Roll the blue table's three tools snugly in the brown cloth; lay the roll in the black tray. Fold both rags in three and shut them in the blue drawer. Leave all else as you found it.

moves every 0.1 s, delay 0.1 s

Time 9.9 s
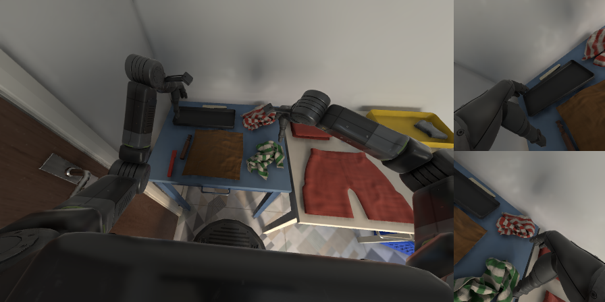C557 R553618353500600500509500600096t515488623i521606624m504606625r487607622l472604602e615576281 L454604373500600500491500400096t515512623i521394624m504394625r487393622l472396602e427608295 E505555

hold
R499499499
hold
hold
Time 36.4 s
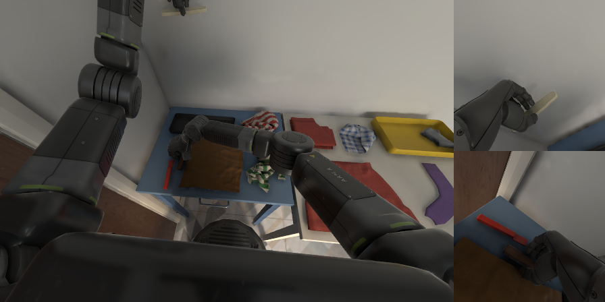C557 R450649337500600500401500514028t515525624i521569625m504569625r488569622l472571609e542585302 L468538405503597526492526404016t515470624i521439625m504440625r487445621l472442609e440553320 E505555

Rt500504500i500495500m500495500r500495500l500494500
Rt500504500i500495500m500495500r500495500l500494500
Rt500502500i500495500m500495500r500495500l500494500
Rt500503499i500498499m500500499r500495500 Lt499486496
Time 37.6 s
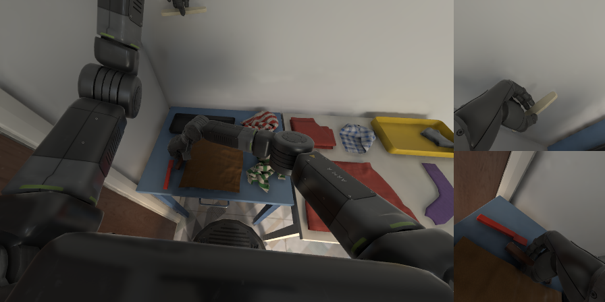C557 R450649337500600500401500514015t516531624i520562625m504561625r487559622l472559609e542585302 L468538405503597526492526404016t514470624i521439625m504440625r487445621l472442609e440553320 E505555

R500484499
R500478499e503487506
R499480498e502488505
R493486492500498500500e496492502
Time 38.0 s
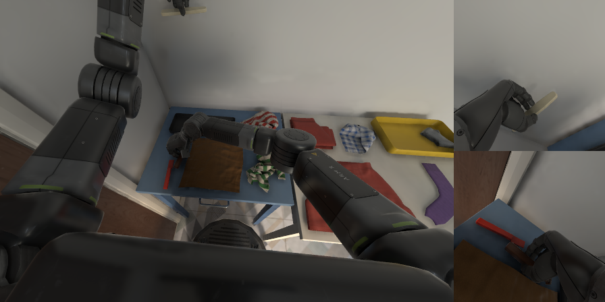C557 R450644337500600500401500514015t516531624i520562625m504561625r487559622l472559609e543583303 L468538405503597526492526404016t514470624i521439625m504440625r487445621l472442609e440553320 E505555

R486494485500496500500t499514496i500492498e489498498
R482498481500494500500
R481498480500494500500
R482499481500494500500
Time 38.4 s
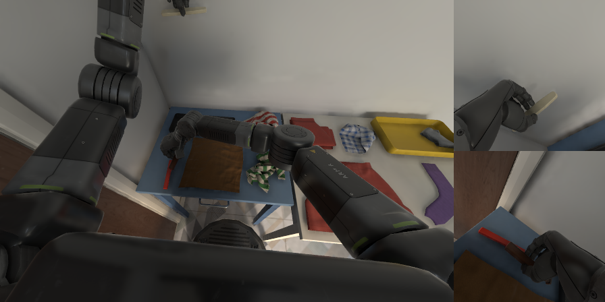C557 R446641333500600500401500510015t516531624i521562625m504561625r487559622l472559609e540581303 L468538405503597526492526404016t514470624i521439625m504440625r487445621l472442609e440553320 E505555

R482499480500494501500
R483499481500494501500
R483498480500494500500
R482498481500494500500
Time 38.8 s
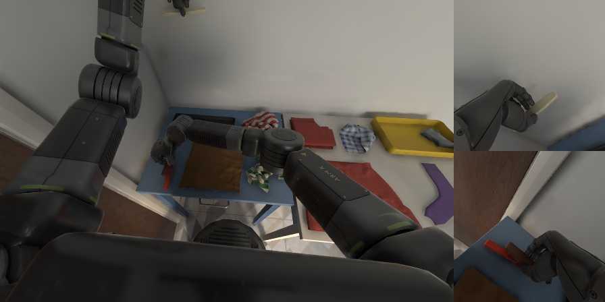C557 R438641325500600500400500501015t516531624i521562625m504561625r487559622l472559609e534582301 L468538405503597526492526404016t514470624i521439625m504440625r487445621l472442609e440553320 E505555

R482498481500494500500t498513496r501497499
R488500487
R495502492
R500502497
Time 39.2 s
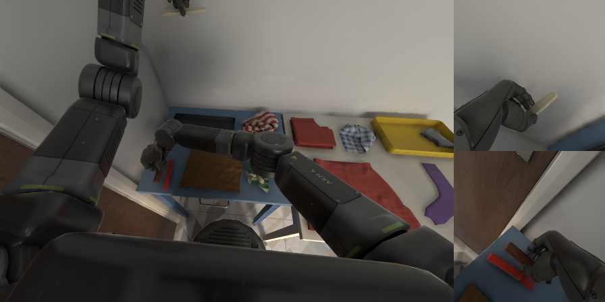C557 R431641319500600500400500494015t516531624i521562625m504561625r488559622l472559609e528582299 L468538405503597526492526404016t514470624i521439625m504440625r487445621l472442609e440553321 E505555

R501500499
hold
hold
hold
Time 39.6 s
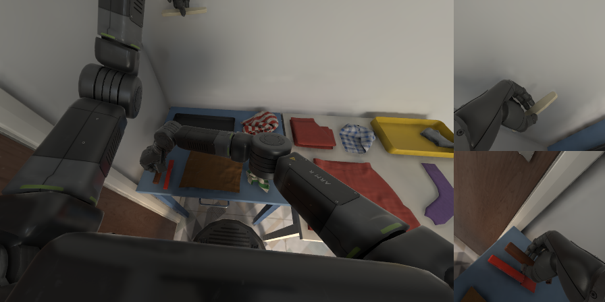C557 R431642319500600500400500494015t516531624i521562625m504561625r488559622l472559609e528583298 L468538405503597526492526404016t514470624i521439625m504440625r487445621l472442609e440553321 E505555

R500502497500500503500
R500505496500501505500
R500508495500502507500
R499507495501502506500
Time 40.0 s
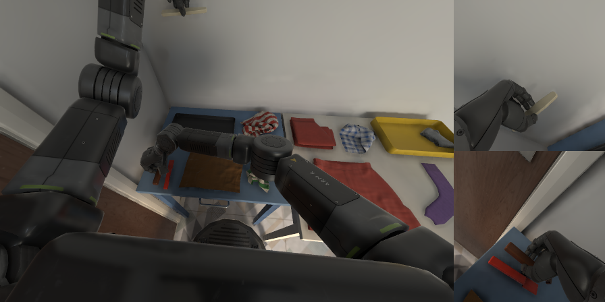C557 R430644318496600499400496495015t516531624i521562625m504561625r488559622l472559609e529584298 L468538405503597526492526404016t514470624i521439625m504440625r487445621l472442609e440553321 E505555

R500506497501501504500
R500504498
R500504499
R500504499
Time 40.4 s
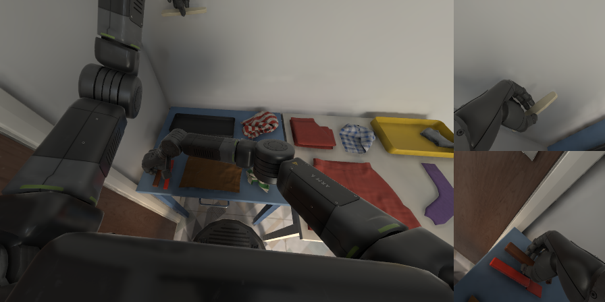C557 R430646317491600500400491496015t516531624i521562625m504561625r488559622l472559609e531588297 L468538405503597526492526404016t514470624i521439625m504440625r487445621l472442609e440553321 E505555

R500504499
R501503499
R501502499 Lt501486496m500505498
hold
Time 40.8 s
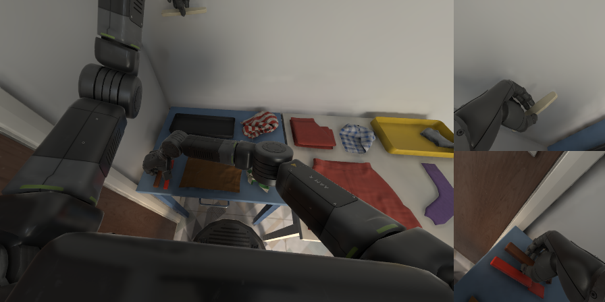C557 R429648317491600500400491496015t516531624i521562625m504561625r488559622l472559609e530589297 L468538405503597526492526404016t515470624i521439625m504440625r487445621l472442609e440553321 E505555

hold
Rt497513496m501498499
hold
Rt499507498i500496499m500499500r500498499
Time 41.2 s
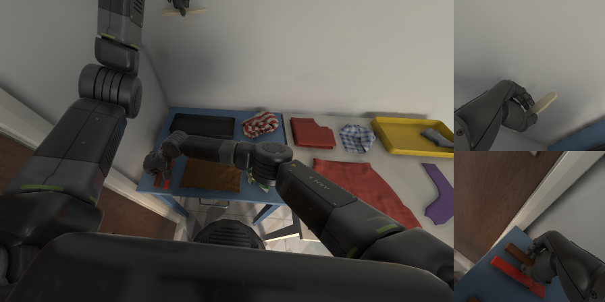C557 R429649317491600500400491496015t515531624i521562625m504561625r488559622l472559609e530589296 L468538405503597526492526404016t515470624i521439625m504440625r487445621l472442609e440553321 E505555

Rt501500500i500501500m499500500r500499500
Rt501499500m499501500r500501500l500501500
Rt500499500i500502500m500502500r500502500l500502500
Rt500498500i500502500m500502500r500503500l500503500
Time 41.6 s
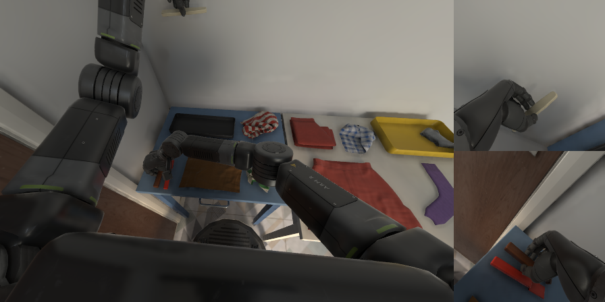C557 R429649317491600500400491496018t516529624i521564626m504562625r488560622l472559609e530589296 L468538405503597526492526404016t515470624i521439625m504440625r487445621l472442609e440553321 E505555

Rt500497500i500503500m500503500r500503500l500504500
hold
Rr500502500
Rl500501500
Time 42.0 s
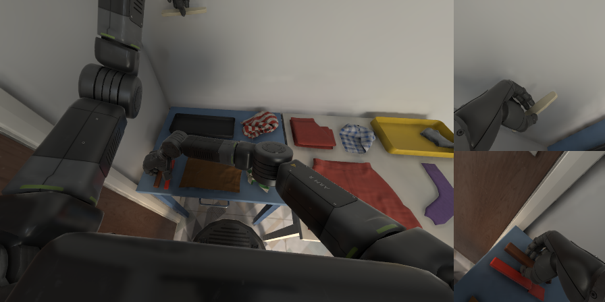C557 R429649317491600500400491496024t516527624i521567626m504565625r487563622l472563609e530589296 L468538405503597526492526404016t515470624i521439625m504440625r487445621l472442609e440553321 E505555

Rt499500500m500501500r500504500l500505500
R501496499r500504499l501506500e500495502
R502491499
R502486499r500501500
R502484499
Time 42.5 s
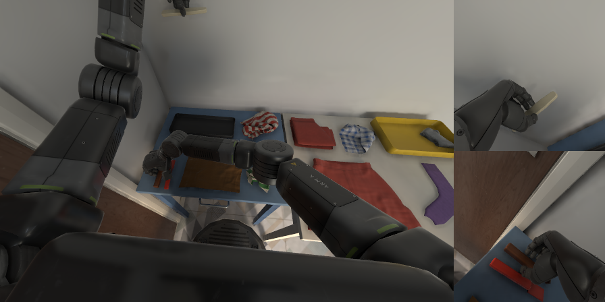C557 R429648317491600500400491496025t515527624i521567626m504566625r487568621l473569609e531588297 L468538405503597526492526404016t515470624i521439625m504440625r487445621l472442609e440553321 E505555

R501487499t500495500i500505500m500506500r500505500l500505500
R503492499500501499500t500490500i500511500m500511500r500510500l500511500
Rt500485500i500515500m500515500r500512500l500515500
R504498498499501499500t500484500i500515500m500515500r500513500l500512500
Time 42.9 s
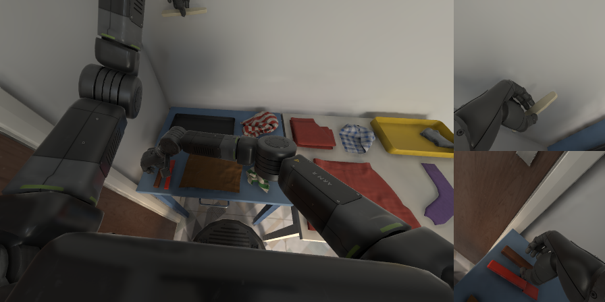C557 R430643317491600500400491496035t515522624i521572626m504572625r487573622l473575610e532586299 L468538405503597526492526404016t515470624i521439625m504440625r487445621l472442609e440553321 E505555

R504499498499501498500t500489500r500511500
R504498498500502498500
R504498498l500503499
R504498499500501499500
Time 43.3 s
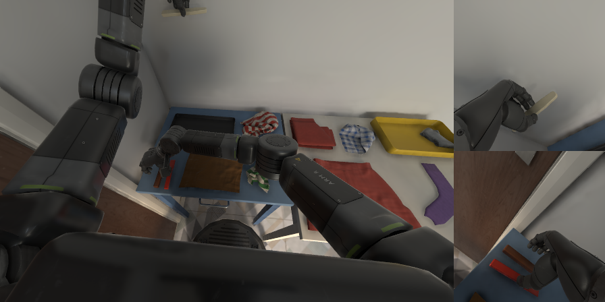C557 R431643317494600500400494498065t515507625i521587626m503587625r487587622l473587610e532585299 L468538405503597526492526404016t515470624i521439625m504440625r487445621l472442609e440553321 E505555

R504499499500501498500
R503498498
R503498498500501499500
R504498498500502499500
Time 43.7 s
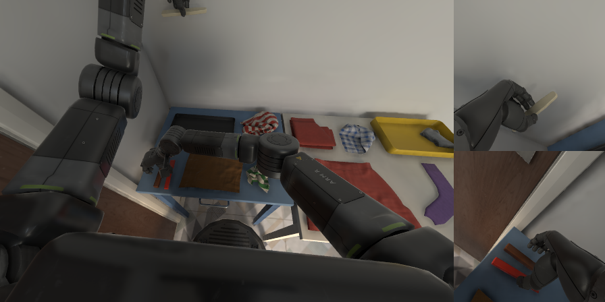C557 R432643317496600500400496500066t515506624i521587626m503587625r487588622l472590609e533584300 L468538405503597526492526404016t515470624i521439625m504440625r487445621l472442609e440553321 E505555

R504499498500502498500
R503498498
R503499499
Re500504499
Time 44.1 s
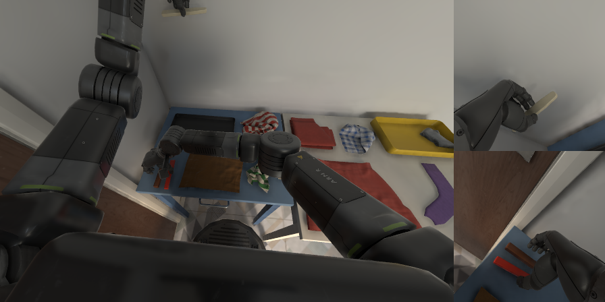C557 R433643316498600500400498502066t515506624i521587626m503587625r487588622l472590609e534584300 L468538405503597526492526404016t515470624i521439625m504440625r487445621l472442609e440553321 E505555

R502499499
hold
hold
R501503499
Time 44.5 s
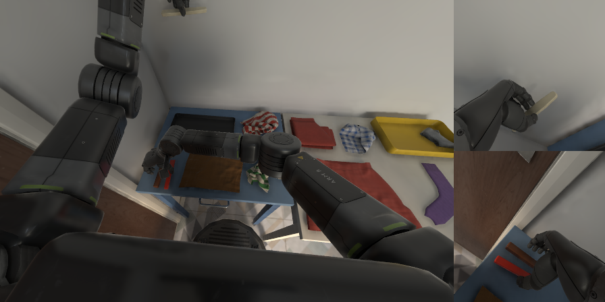C557 R434642316498600500400498502066t515506624i521587626m503587625r487588622l472590609e534584300 L468538405503597526492526404016t515470624i521439625m504440625r487445621l472442609e440553321 E505555

R501507498
R501510497
R501509498 Lt499486496
R501507498
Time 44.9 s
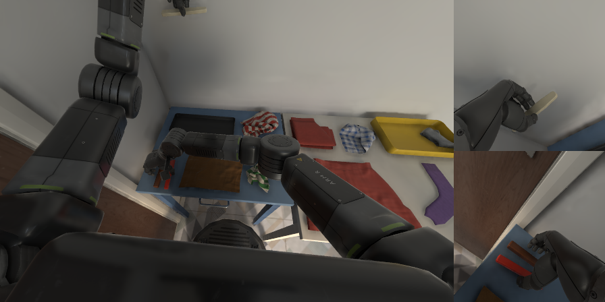C557 R434645316498600500400498502066t515506624i521587626m503587625r487588622l472590609e534586299 L468538405503597526492526404016t515470624i521439625m504440625r487445621l472442609e440553321 E505555

R500506499
R500504499
R501504499
hold
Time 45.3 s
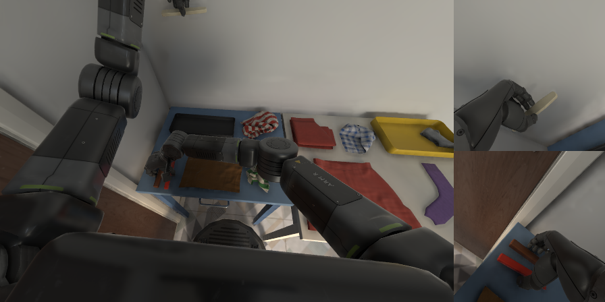C557 R434648316498600500400498502066t515506624i521587626m503587625r487588622l472590609e533587298 L468538405503597526492526404016t514470624i521439625m504440625r487445622l472442609e440553321 E505555

hold
hold
Rt500503500i500499500m501497500r500498500l500495501
Rt500505500i500496500m501495500r500495500l500493501
Rt500505500m500495500l500494500
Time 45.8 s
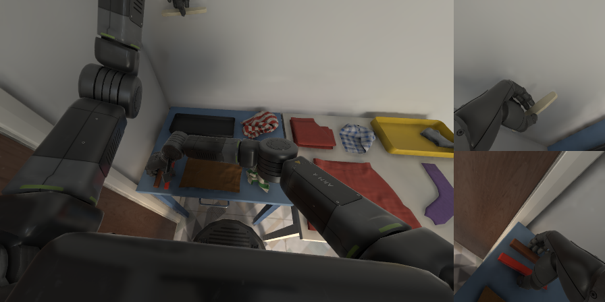C557 R434649316498600500400498502063t515507624i521587626m504585625r487587622l472587609e533588298 L468538405503597526492526404016t514470624i521439625m504440625r487445622l472442609e440553321 E505555

Rt500504500i500496500m500495500r500495500l500496500
Rt500504500i500496500m500495500r500495500l500496500
Rt500504500i500496500m500495500r500495500l500496500
Rt500504500i500495500m500495500r500495500l500496500
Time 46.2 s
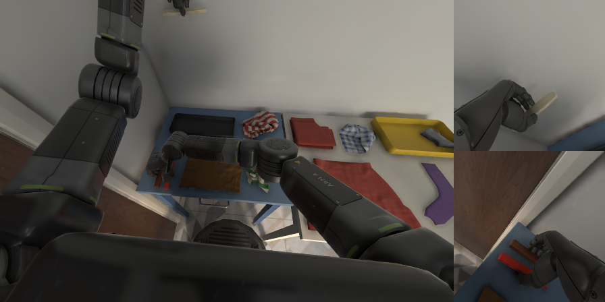C557 R434649316498600500400498502052t515513624i521581626m504579625r487580622l472580609e533588298 L468538405503597526492526404016t514470624i521439625m504440625r487445622l472442609e440553321 E505555

Rt500504500i500495500m500495500r500495500l500496500
Rt500504500i500495500m500495500r500495500l500496500
Rt500504500i500494500m500495500r500494500l500496500
Rt500504500i500494500m500495500r500494500l500496500
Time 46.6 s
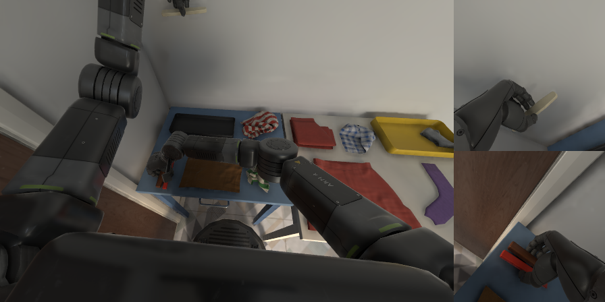C557 R434649316498600500400498502042t515517625i521576626m504573625r487575622l472575609e533588298 L468538405503597526492526404016t514470624i521439625m504440625r487445622l472442609e440553321 E505555

Rt500505500i500494500m500495500r500494500l500495500
Rt500505500i500494500m500498500r500494500l500495500
Rt500502500i500498500r500495500l500494500
Rt500507499i500497499r500498499
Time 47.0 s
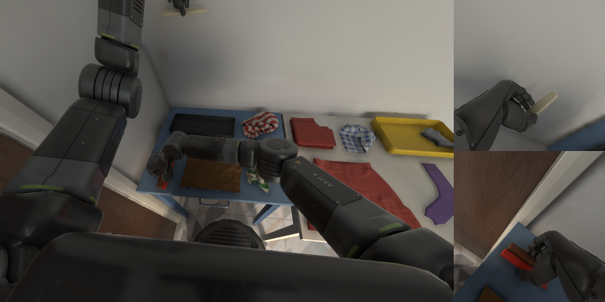C557 R434649316498600500400498502035t515519625i521569626m504569626r487567622l472569609e533588298 L468538405503597526492526404016t514470624i521439625m504440625r487445622l472442609e440553321 E505555

Rt500512497i500495498m500498499r500498499
Rt501515497i500493498m500497499r500498499
hold
Rm500497499
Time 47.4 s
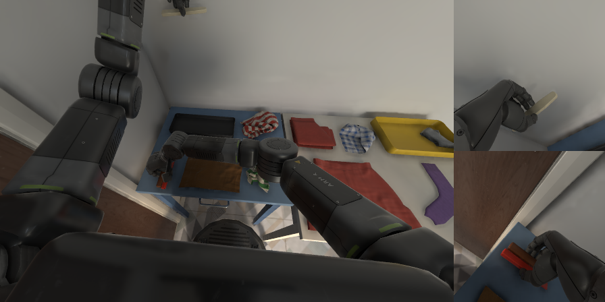C557 R434648316498600500400498502032t515522624i521569625m504568625r487567622l472565609e533588298 L468538405503597526492526404016t514470624i521439625m504440625r487445622l472442609e440553321 E505555

hold
hold
hold
Rt500512497
hold
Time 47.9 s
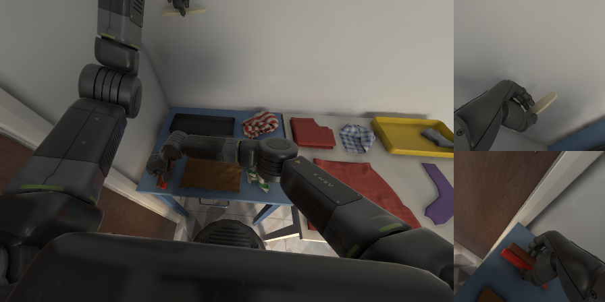C557 R434648316498600500400498502031t516522624i521569625m504568625r487567622l472565609e533587298 L468538405503597526492526404016t514470624i521439625m504440625r487445622l472442609e440553321 E505555

hold
Rt500512498
Lt501486496i499508497r501502499
hold
hold
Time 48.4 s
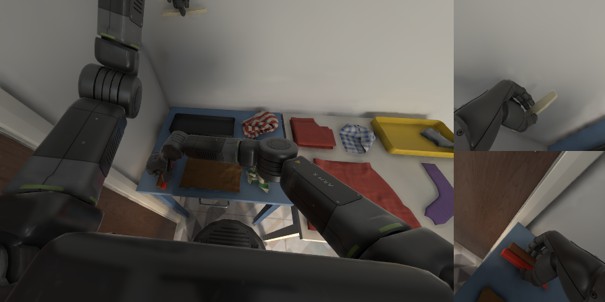C557 R434648316498600500400498502031t515522624i521569625m504568625r487567622l472565609e533588298 L468538405503597526492526404016t514470624i521439625m504440625r488445621l472442609e440553321 E505555

hold
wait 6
Lt500486496r500501500
hold
hold
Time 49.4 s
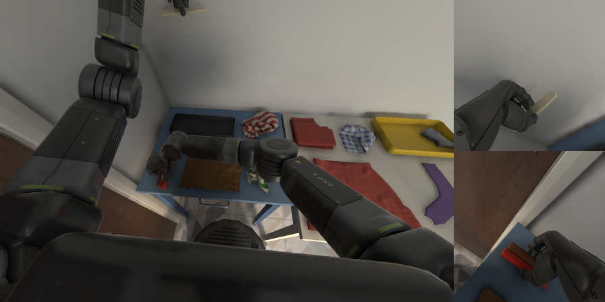C557 R434648316498600500400498502031t515522624i521569625m504568625r487567622l472565609e533588298 L468538405503597526492526404016t515470624i520439625m504440625r488445621l472442609e440553321 E505555

hold
Rt499512498
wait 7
Rr501498499
hold
hold
Rr500499500
hold
hold
Rt500512497
hold
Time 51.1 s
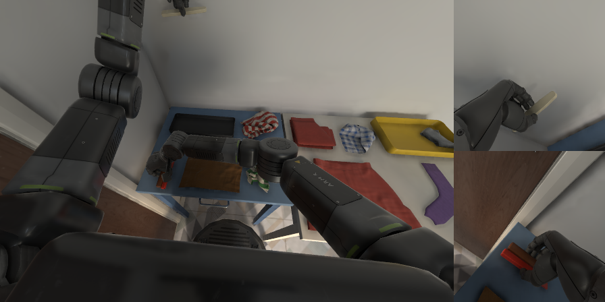C557 R434648316498600500400498502031t515522624i521569625m504568625r488567621l472565609e533588298 L468538405503597526492526404016t515470624i520439625m504440625r488445621l472442609e440553321 E505555

hold
Rt500511498
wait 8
Rt501512498
hold
hold
hold
hold
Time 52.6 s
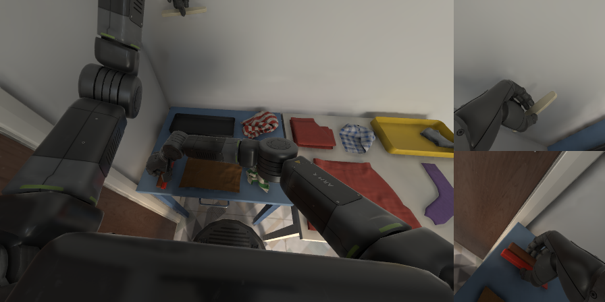C557 R434648316498600500400498502031t515522624i521569625m504568625r488567622l472565609e533588298 L468538405503597526492526404016t515470624i520439625m504440625r488445621l472442609e440553321 E505555

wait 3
R502496499
R502492499
R503488500
R503487500t500512498i499491498m500495499r500498499l500499500
R503487500t500502500i500494499m500498500r500499500l500498500
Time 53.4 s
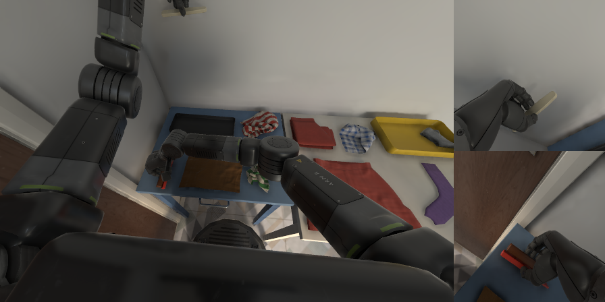C557 R434646316498600500400498501023t515528623i521566625m504567624r488566621l472565609e534586299 L468538405503597526492526404016t515470624i520439625m504440625r488445621l472442609e440553321 E505555

R504488500500502500500t500501500m500498500l500497500
R509491501500507500500t500502500i500498500m500498500l500497500
R515495502500513500500t500497502i500503502m500500501r500499500l501497500
R518498502500517500500t500500502i500500502m500497501r500496500l501494500e520510500 Li501507498
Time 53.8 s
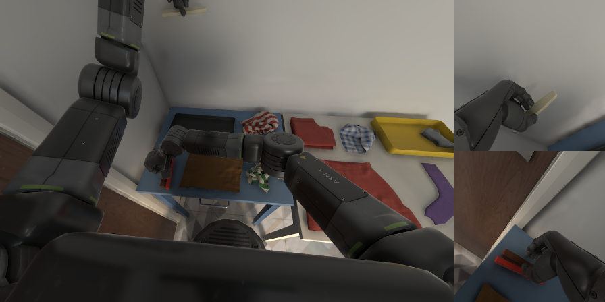C557 R436642316498600500400498505014t515533623i521560624m504564624r488565621l472562609e537585301 L468538405503597526492526404016t515470624i520439625m504440625r488445621l472442609e440553321 E505555

R520498502500518500500t500501501i500498501r500496500l500494500e520513498
R519499502500518500500t500505500i500494500m500495500r500496500l500494500
R519498503500518500500t500505500i500494500m500495500r500496500l500496500
R519499502500518500500t500504500i500494500m500495500r500496500
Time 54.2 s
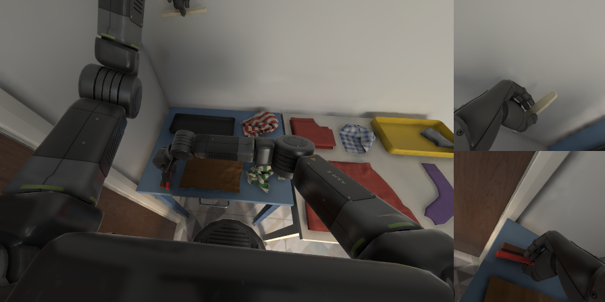C557 R443642318498600500404498528011t515534624i521558626m504560625r488561621l472555610e545588301 L468538405503597526492526404016t515470624i521439625m504440625r488445622l472442609e440553321 E505555

R519499502500518500500t500504500i500494500m500495500r500496500
R519499502500518499500t499504500m500495500r500496500
R519498502500517499500t499504500m500495500r500495500
R519498502500517500500t500504500i500498499m500499500r500495500
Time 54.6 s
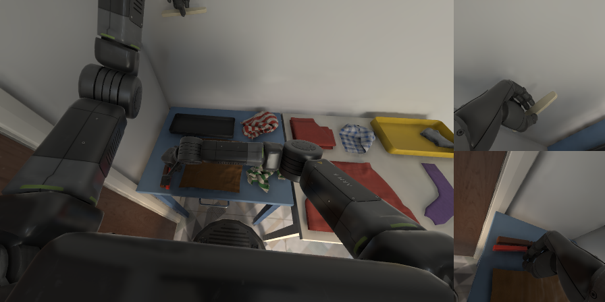C557 R450642319498600501414498551000t515539624i521552626m504554625r488556621l472553610e551592300 L468538405503597526492526404016t515470624i522439625m504440625r488445622l472442609e440553321 E505555

R520499502500518500500t501506498i500496498m500499499
R519499503500518500500t501510496i500494497m500498498
R519499502500518499500t501504499i500497499m500499500e508505497
R519499502500517499500
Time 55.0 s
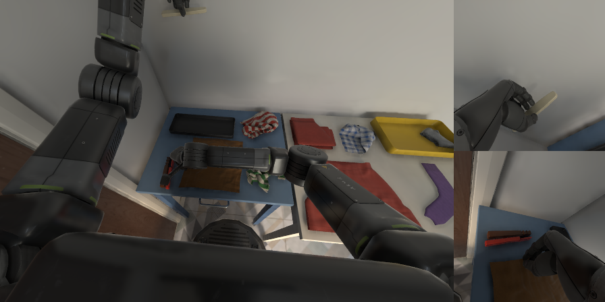C557 R457641320498600501428498570000t515542624i521551625m504551624r488551621l472553610e555596298 L468538405503597526492526404016t515470624i522439625m504440625r488445622l472442609e440553321 E505555

R519499502501517500500t501503499
R520499502500518500500
R520499502500518500500
R518498503500517500500
